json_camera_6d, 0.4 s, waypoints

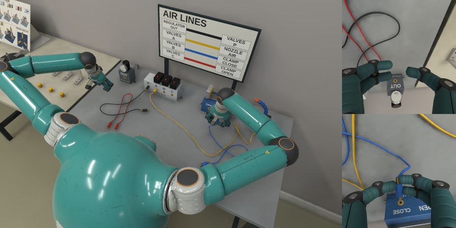R 220 45 1119, 0 49 87, -86 -44 25, 6, tips 0 -13 129, 12 7 130, -12 12 130. L -352 -144 1187, 1 35 94, -89 -42 16, 23, tips 0 21 130, 12 -19 131, -12 -19 131. Base. Camera 943, 2 -64 -76
{"right": {"position": [0.220, 0.045, 1.119], "rotation": [-0.503, 0.751, -0.427, -0.864, -0.437, 0.250], "gripper": 0.006, "thumb": [0.000, -0.013, 0.129], "index": [0.012, 0.007, 0.130], "middle": [-0.012, 0.012, 0.130]}, "left": {"position": [-0.352, -0.144, 1.187], "rotation": [-0.451, 0.837, -0.311, -0.893, -0.420, 0.164], "gripper": 0.023, "thumb": [0.000, 0.021, 0.130], "index": [0.012, -0.019, 0.131], "middle": [-0.012, -0.019, 0.131]}, "base": [0.000, 0.000, 0.000]}

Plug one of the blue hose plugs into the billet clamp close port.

{"right": {"position": [0.239, 0.032, 1.161], "rotation": [-0.509, 0.626, -0.591, -0.852, -0.465, 0.241], "gripper": 0.000, "thumb": [0.000, 0.003, 0.117], "index": [0.012, -0.008, 0.121], "middle": [-0.012, -0.002, 0.122]}, "left": {"position": [-0.352, -0.144, 1.186], "rotation": [-0.451, 0.837, -0.310, -0.893, -0.420, 0.165], "gripper": 0.023, "thumb": [0.000, 0.021, 0.131], "index": [0.012, -0.019, 0.131], "middle": [-0.012, -0.019, 0.131]}, "base": [0.000, 0.000, 0.000]}
